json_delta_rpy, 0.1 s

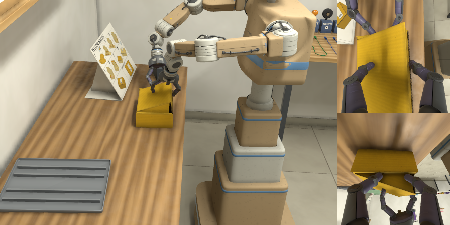R 478 -117 94, -8 66 -75, -100 -3 7, 50, tips 0 -35 146, 0 32 146. L 455 -14 105, 12 -43 -89, -99 5 -16, 79, tips 0 42 146, 0 -53 146. Base. Camera 548 1854 1048, -5 -87 -49, -100 4 3

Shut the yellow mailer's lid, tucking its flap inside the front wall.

{"right": {"position": {"x": -1.2, "y": -6.3, "z": 5.6}, "rotation": {"roll": 1.1, "pitch": 1.3, "yaw": -4.8}, "grip": 0.48}, "left": {"position": {"x": -1.4, "y": 0.3, "z": -1.2}, "rotation": {"roll": 0.3, "pitch": 1.9, "yaw": 0.0}, "grip": 0.44}}
